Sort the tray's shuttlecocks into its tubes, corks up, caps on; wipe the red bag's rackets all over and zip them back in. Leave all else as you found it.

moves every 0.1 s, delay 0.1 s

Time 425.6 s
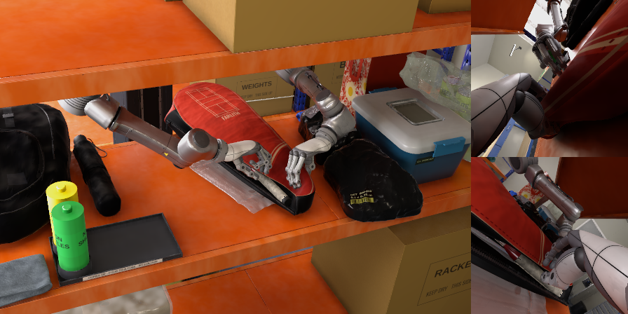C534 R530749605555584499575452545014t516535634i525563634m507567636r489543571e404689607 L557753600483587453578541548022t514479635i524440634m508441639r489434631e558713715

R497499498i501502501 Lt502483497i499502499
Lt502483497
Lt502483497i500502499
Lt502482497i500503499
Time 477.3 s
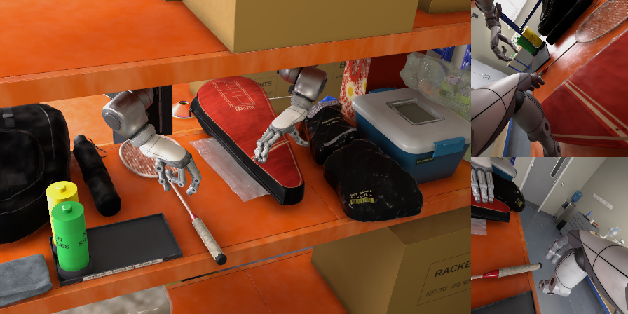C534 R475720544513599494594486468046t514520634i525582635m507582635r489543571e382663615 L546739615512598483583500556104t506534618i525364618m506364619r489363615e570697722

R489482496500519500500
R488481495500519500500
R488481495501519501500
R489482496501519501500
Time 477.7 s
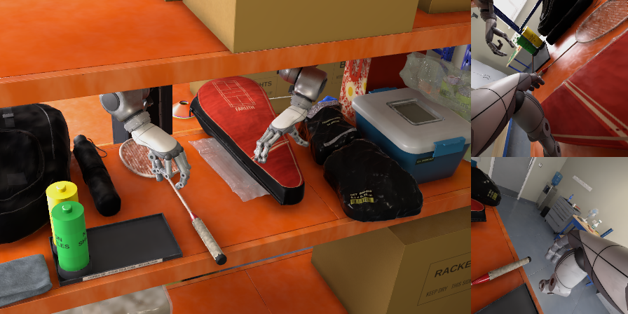C534 R470712542510599492582487444046t514520634i525582635m507582635r489543571e377660619 L546739615512598483583500556104t506534618i525364618m506364619r489363615e570697722

R489482496501519500500
R488482495501518500500
R489483496500516501500
R492486498500513501500
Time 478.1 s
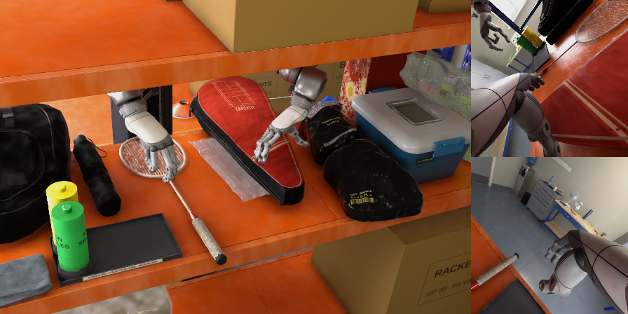C534 R464705539508599492563489424046t514520634i525582635m507582635r489543571e375658620 L546739615512598483583500556104t506534618i525364618m506364619r489363615e570697722

R496492500500508501500
R499496501
hold
hold
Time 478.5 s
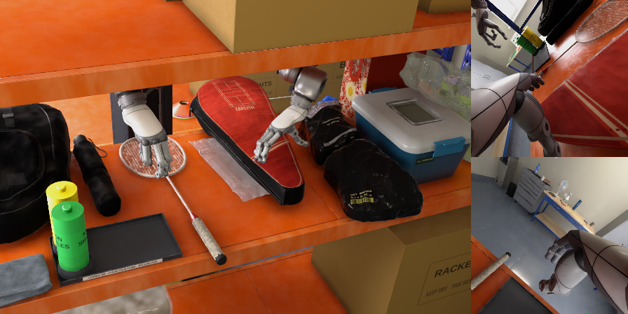C534 R462702538505599491553490416046t514520634i525582635m507582635r489543571e375657620 L546739615512598483583500556104t506534618i525364618m506364619r489363615e570697722

hold
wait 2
Re503508496
Re502513495
Re503515494
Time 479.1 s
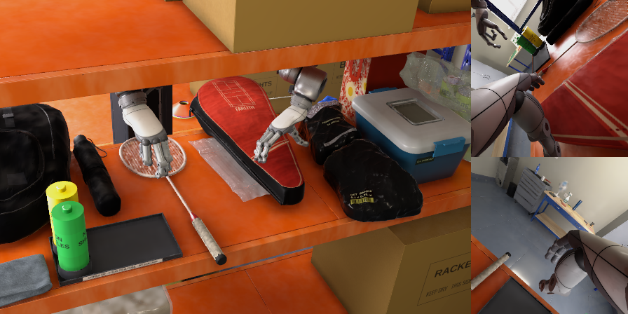C534 R462701538505599491553489416046t514520634i525582635m507582635r489543571e375658620 L546739615512598483583500556104t506534618i525364618m506364619r489363615e570697722

Re502515495
Re503514495
hold
hold
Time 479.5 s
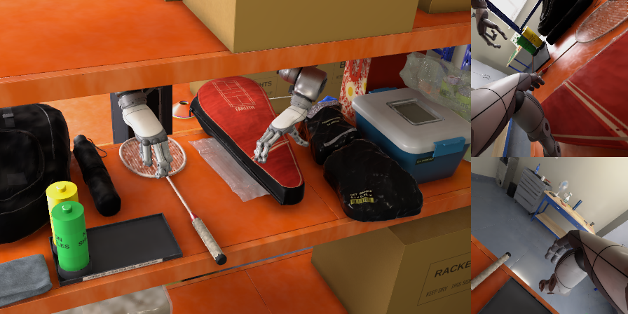C534 R462702538505599491553490416046t514520634i525582635m507582635r489543571e375663619 L546739615512598483583500556104t506534618i525364618m506364619r489363615e570697722

hold
hold
Rt500499500i500502501
Rt499493501i500509502m500505501r500499505
Rt497482501i500516502m500515501r499502528
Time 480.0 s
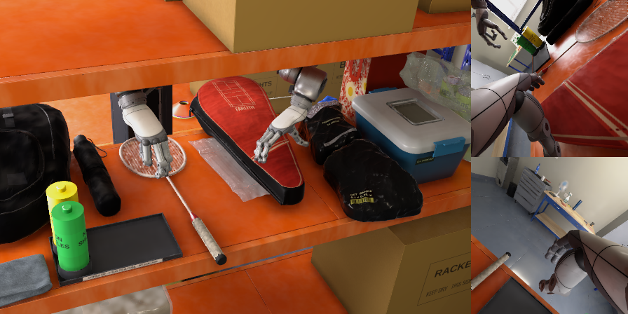C534 R462702538505599491553490416047t513520634i525583636m507582635r489543571e375664618 L546739615512598483583500556104t506534618i525364618m506364619r489363615e570697722

Rt496475499i499524499m500525500r498524552
Rt497477498i499521498m500525499r497562552
Rr499561531
Ri500505499r501545507
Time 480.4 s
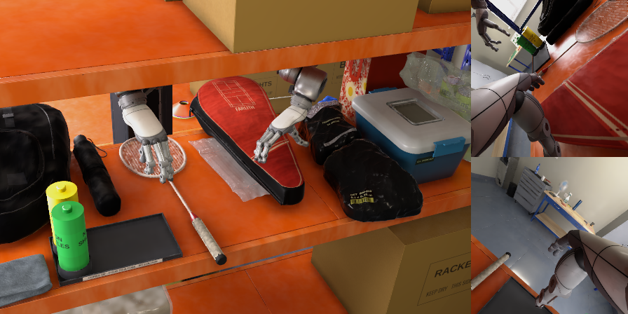C534 R462702538505599491553490416101t509492634i525610636m507609636r487583631e375664618 L546739615512598483583500556104t506534618i525364618m506364619r489363615e570697722

Rr502519498
hold
B499496495
Rr500501500 B495486483
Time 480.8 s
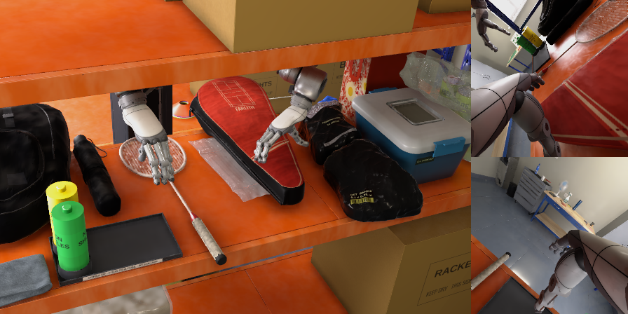C534 R462702538505599491553490416104t509490633i525612635m507612635r489613631e375664618 L546739615512598483583500556104t506534618i525364618m506364619r489363615e570697722

B490474469
B488468463
B490473468
B494485483
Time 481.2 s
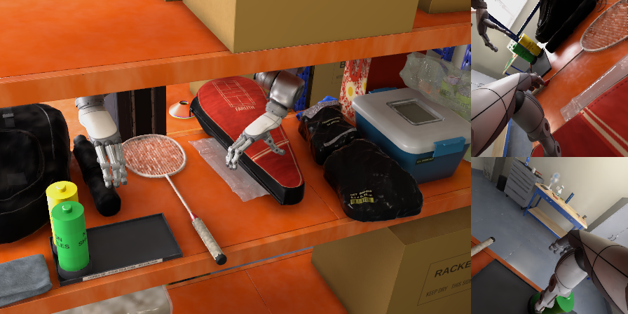C534 R431702532504599491546490412104t509490633i525612635m507612635r489614631e355664620 L522739601510598482587500549104t506534618i525364618m506364619r489363615e558697709

hold
hold
hold
hold
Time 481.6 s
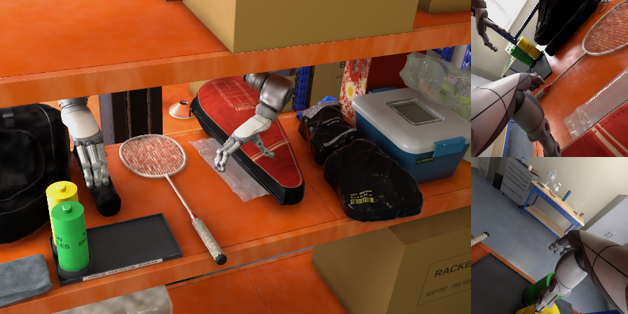C534 R428701533504599490545489411104t509490633i525612635m507612635r489613631e348664621 L520739600509598481588501548104t506534618i525364618m506364618r489363615e554697704

hold
R495500500
hold
hold
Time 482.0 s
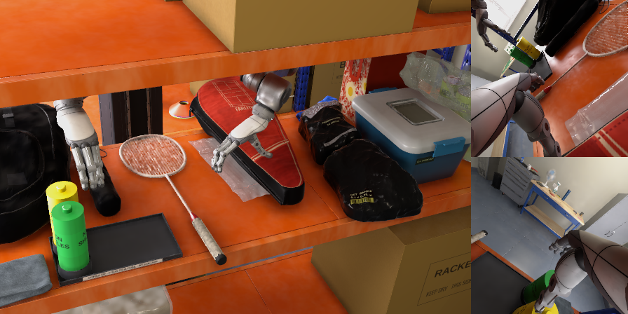C534 R425702532505599491544490411104t509490633i525612635m507612635r489613631e347664621 L517739599510598481588500547104t506534618i525364618m506364618r489363615e553697703

R502498503500500500500
hold
R493499498t501505501i500497501m500497500r500496500
R483500493t501509501i500494501m500493500r500493500
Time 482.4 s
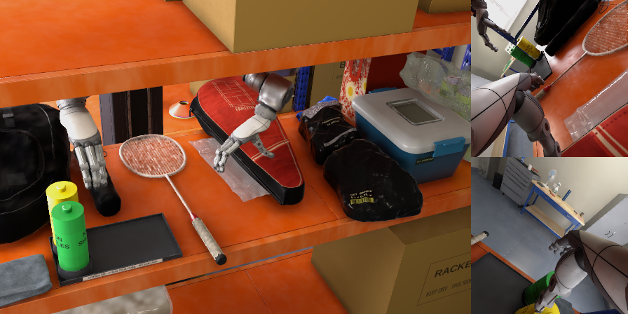C534 R426702532504599491544490411104t509490633i525612635m507612635r489613631e348664621 L518739599510598481588500547104t506534618i525364618m506364618r489363615e553697704

R471501488t502511500i500491500m500490500r500490500
R459502482t501506500i500490500m500490500r500495500
R453502479t500503500i500498499m500495500r500495500
R450502478t500502500i500498500m500496500r500495500
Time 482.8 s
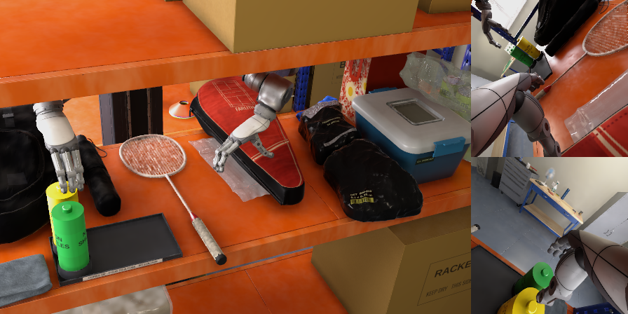C534 R412703526505599491544490411084t510501634i525601636m507601635r489604631e344664623 L518739599510598481588500547104t506534618i525364618m506364618r489363615e553697704

R451503477t500504500m499500500
R451505477t500513501i500493501m500497500
R455512478t500501500i500498500m500499500
R462525479t500497500
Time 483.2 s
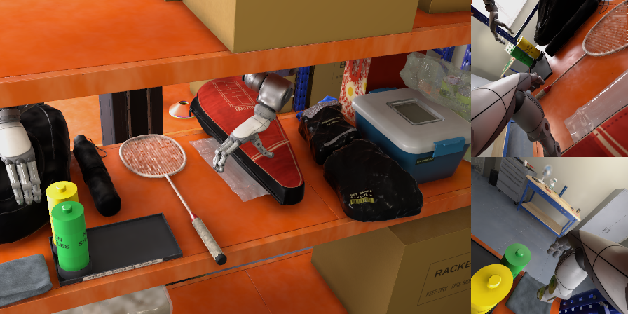C534 R391705516505599491544490411073t512509635i525597636m507599635r489599631e342665625 L518739599510598481588500547104t506534618i525364618m506364618r489363615e553697704

R472536481t499494499e512512489
R481544483
R488546486
R494545490
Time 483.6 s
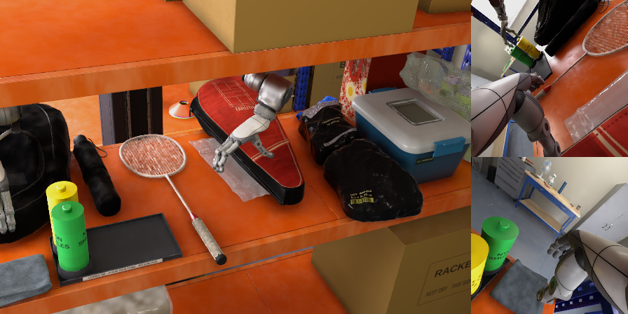C534 R379722508505599491544490411079t511503634i525599636m507598635r489599631e345669622 L518739599510598481588500547104t506534618i525364618m506364618r489363615e553697704

R497543492
R499542493
R500539494
R501531496
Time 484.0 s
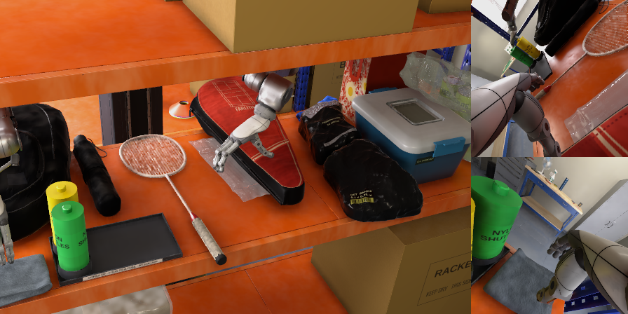C534 R378741504505599491544490411079t511503634i525599636m507598635r489599631e349679617 L518739599510598481588500547104t506534618i525364618m506364618r489363615e553697704

R501520498
R501508500
R500500502
hold
